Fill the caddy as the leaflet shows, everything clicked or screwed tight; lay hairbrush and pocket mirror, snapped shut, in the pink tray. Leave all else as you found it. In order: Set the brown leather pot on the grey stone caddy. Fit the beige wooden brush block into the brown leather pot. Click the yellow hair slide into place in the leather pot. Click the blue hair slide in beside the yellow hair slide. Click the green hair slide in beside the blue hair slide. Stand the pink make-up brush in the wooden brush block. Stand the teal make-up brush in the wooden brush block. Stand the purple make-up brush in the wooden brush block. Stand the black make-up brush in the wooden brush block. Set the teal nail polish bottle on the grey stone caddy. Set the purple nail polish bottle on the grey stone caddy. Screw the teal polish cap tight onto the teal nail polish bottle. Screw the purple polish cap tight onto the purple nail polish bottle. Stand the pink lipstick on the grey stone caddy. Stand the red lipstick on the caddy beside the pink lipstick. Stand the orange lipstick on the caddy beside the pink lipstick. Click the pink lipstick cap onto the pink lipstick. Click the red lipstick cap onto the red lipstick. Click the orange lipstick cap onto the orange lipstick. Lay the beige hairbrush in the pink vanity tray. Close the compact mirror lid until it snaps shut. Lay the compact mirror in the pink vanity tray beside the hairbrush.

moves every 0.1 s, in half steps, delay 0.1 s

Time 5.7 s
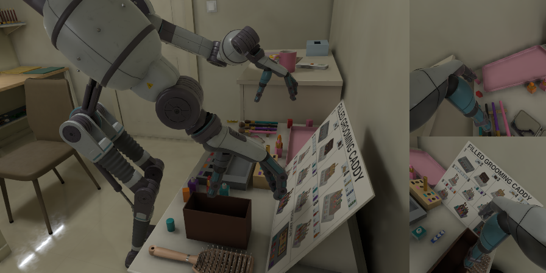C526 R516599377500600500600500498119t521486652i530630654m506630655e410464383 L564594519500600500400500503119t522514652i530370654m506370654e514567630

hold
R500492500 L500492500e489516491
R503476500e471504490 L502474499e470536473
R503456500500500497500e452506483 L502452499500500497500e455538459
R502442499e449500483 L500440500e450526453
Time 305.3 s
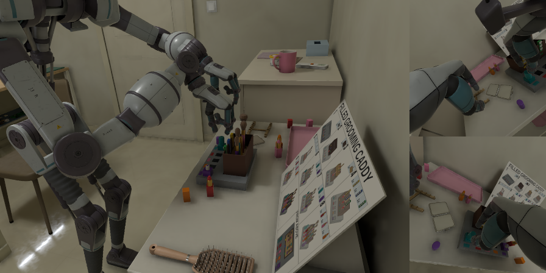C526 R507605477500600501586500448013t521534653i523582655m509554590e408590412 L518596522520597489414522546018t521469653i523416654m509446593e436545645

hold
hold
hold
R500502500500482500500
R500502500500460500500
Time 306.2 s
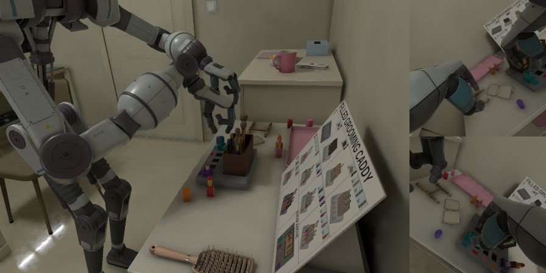C526 R507606477499600499599500489013t522534653i523582655m509554592e407585399 L518596522520597489414522546018t521469653i523416654m509446593e436545645

R500504497506398500500
R500504500504402502500
R502504499504406502500
R502504499504408502500
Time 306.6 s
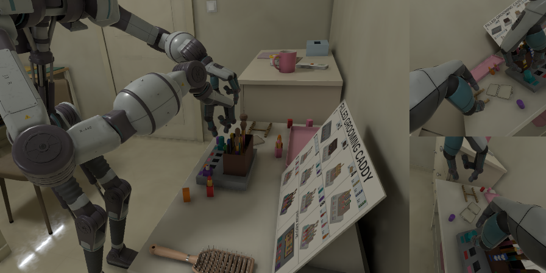C526 R507607477500600498582501557013t522534653i523582655m509554592e408572382 L518596522520597489414522546018t521469653i523416654m509446593e436545645

R503504497504410502500
R502504499504408502500
R502504499503414503500
R501502502503430503500
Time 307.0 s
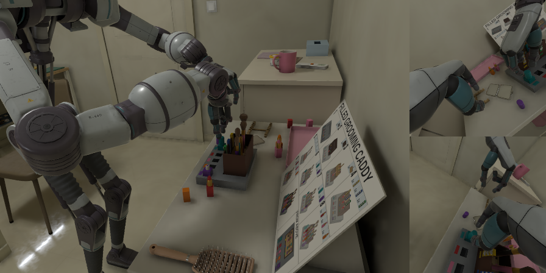C526 R507608477501600499531501595013t522534653i523582655m509554592e417562379 L518596521520597489414522546018t521469653i523416654m509446593e436545645

R501502502503452503500
R500502500501474502500
R500500500500488503500
hold
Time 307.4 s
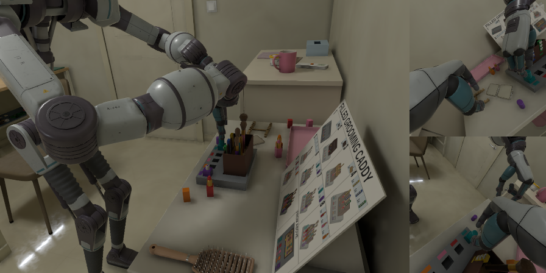C526 R507609478500600500494500600013t522534653i523582655m509554592e425559383 L518596522520597489414522546018t521469653i523416654m509446593e436545645

hold
hold
R500512500
R502522499
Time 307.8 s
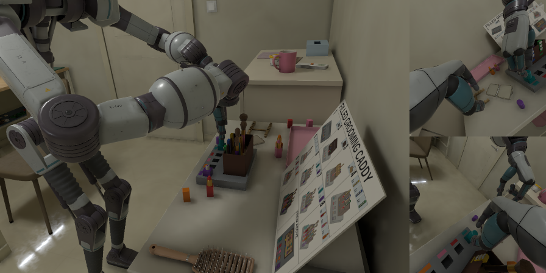C526 R507609478499600500492500600013t522534653i523582655m509554592e426558384 L518596522520597489414522546018t521469653i523416654m509446593e436545645

R499526498
R502520499499500498500
R500514500
hold
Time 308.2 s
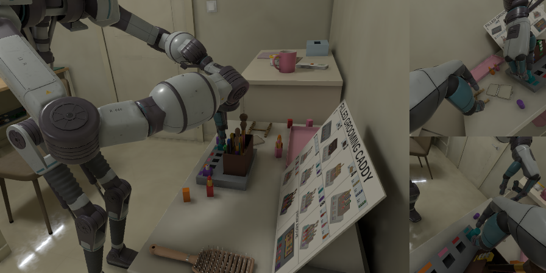C526 R507613477500600500492500600013t522534653i523582655m509554592e425560385 L518596522520597489414522546018t521469653i523416654m509446593e436545645

hold
hold
Rt500503500i500496500
Rt500504500i500495500
Rt500504500i501494500
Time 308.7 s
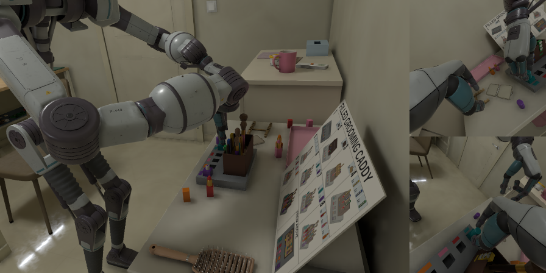C526 R507614477500600499492500600010t522536653i523580655m509554592e425560385 L518596522520597489414522546018t521469653i523416654m509446593e436545645

Rt500504500i501494500
Rt500504500i500499500
Rt500503499i500496498
Rt500507498i501491497m500500497
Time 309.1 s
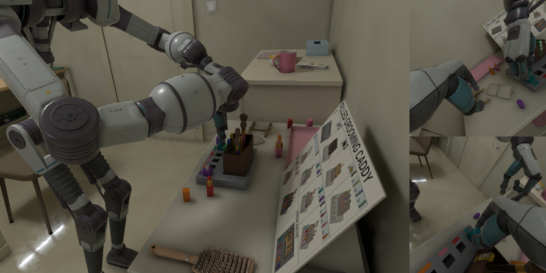C526 R507614478500600500492500600006t522539653i524577656m509554592e425560385 L518596522520597489414522546018t521469653i523416654m509446593e436545645

Rt501510497i502487496m500499496
Ri502489497m500500496
Rt501511497i502489497m500500496
Rm500500496
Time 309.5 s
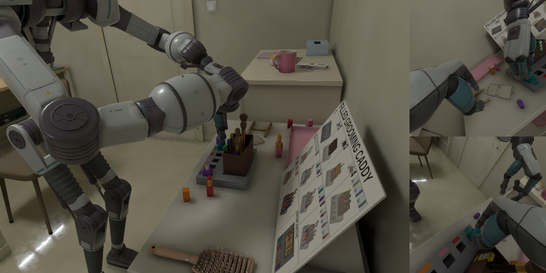C526 R507614477500600499492501600005t521539653i524575655m509554588e425560385 L518596522520597489414522546018t521469653i523416654m509446593e436545645

Rm500500496
hold
Rm500500496
hold
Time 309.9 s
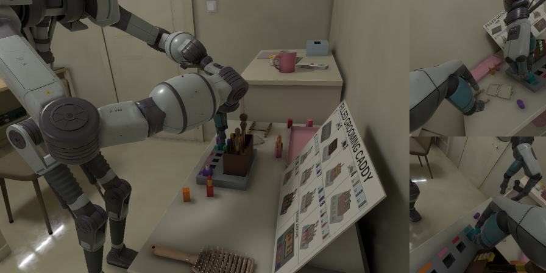C526 R507614477500600499492501600005t521539653i524575655m509554584e425560385 L518596522520597489414522546018t521469653i523416654m509446593e436545645

R500500500500510500500m500500497
R500500500500528500500m500501498
R499500498500550500500 L500500500
R499500498500570500500
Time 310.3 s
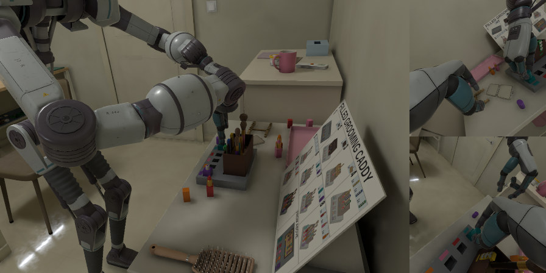C526 R507614478499600499505501600005t521539653i524575655m509555580e423561384 L518596522520597489414522546018t521469653i523416654m509446593e436545645

R499500498502584499500
R499500498500588497500t505510498m500501499
R499500498500590497500
R500500500500592497500t508511498
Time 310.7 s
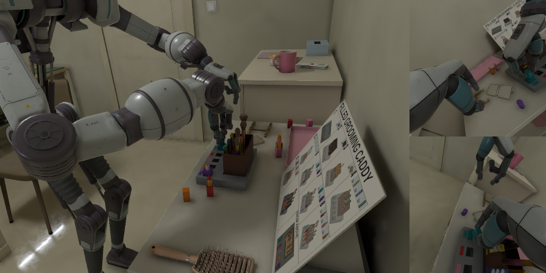C526 R507614477499600500559501581005t518540653i525574655m509556579e413566379 L518596522520597489414522546018t521469653i523416654m509446593e436545645

R502500499500594497500
R502502499499596498500
R500502500496600498500t499508497i501491497
R500500497496602498500
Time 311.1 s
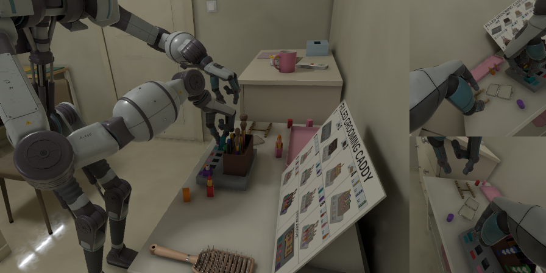C526 R507614478499600502596501527000t525548651i525568653m509556579e404578386 L518596522520597489414522546018t521469653i523416654m509446593e436545645

R500500497496602498500t498503499
R499500496494590500500e509544597
R496502495494570500500
R496502493494544500500i500494499
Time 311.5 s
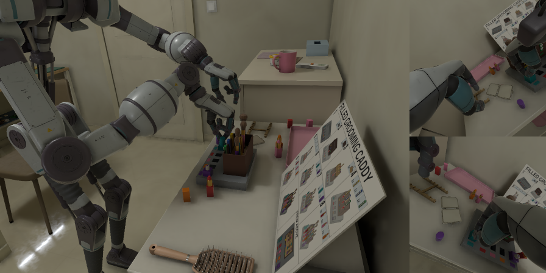C526 R508614478500600502592501462000t523549651i526566652m509556579e403591406 L518596522520597489414522546018t521469653i523416654m509446593e436545645

R498502494496522501500
Rt499503499
Rt500505499i501495499
Ri501495498
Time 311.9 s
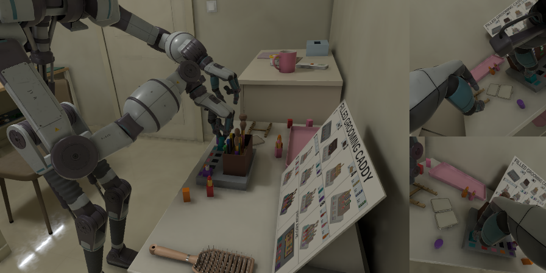C526 R508613478500600502586501449000t523548651i526564653m509556579e405593414 L518596522520597489414522546018t521469653i523416654m509446593e436545645

Rt500505499
R496504493498502501500t499499501i499502501m500500498
Rt499497501i499503502m500499501
Rt499498500i499503501m500499504
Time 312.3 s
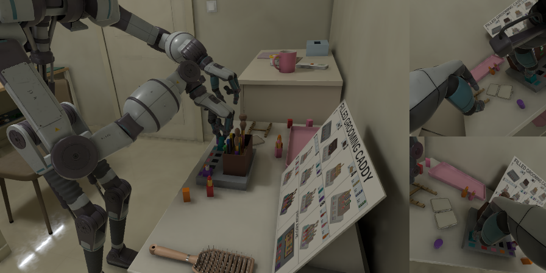C526 R507613478500600501586500449000t522547652i526564653m509556578e405593414 L518596522520597489414522546018t521469653i523416654m509446593e436545645

R499500498500500500500t499501500i499502501m500499505
Rm500500504
R500500497t500502500m500500503
Ri500501500
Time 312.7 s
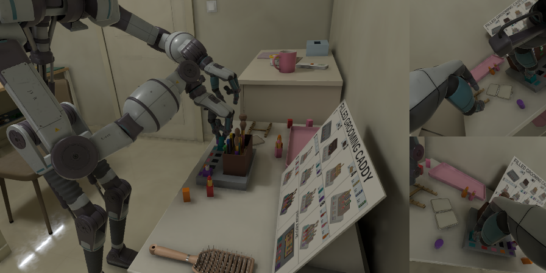C526 R507613478501600502586500449000t522546653i526564654m509555583e404593414 L518596522520597489414522546018t521469653i523416654m509446593e436545645

Ri500501500
Rm500500501
Rt500497500i499506501m500499503
Rt500491501i498513502m500499506
Rt500489501i497517502m500500507
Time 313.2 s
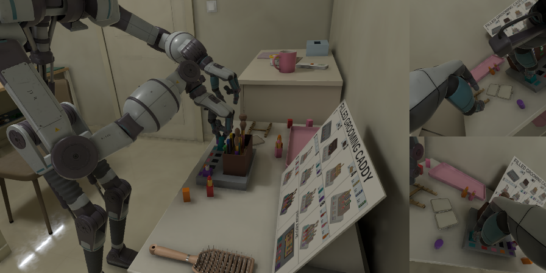C526 R508613478501600502586500449000t522545653i526565653m509554587e405593414 L518596522520597489414522546018t521469653i523416654m509446593e436545645

Ri497516501
Ri498511500
Ri500503500
Ri500499500
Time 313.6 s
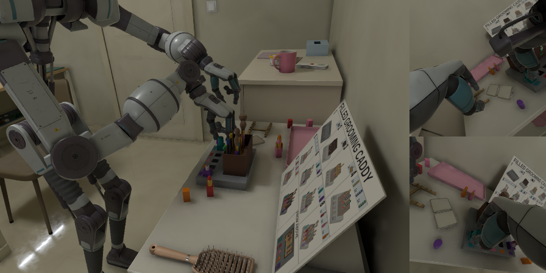C526 R507613477500600501586500449013t522535654i523584655m509554593e405593414 L518596521520597489414522546018t521469653i523416654m509446593e436545645

hold
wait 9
R500496500
R500482500
R500466500
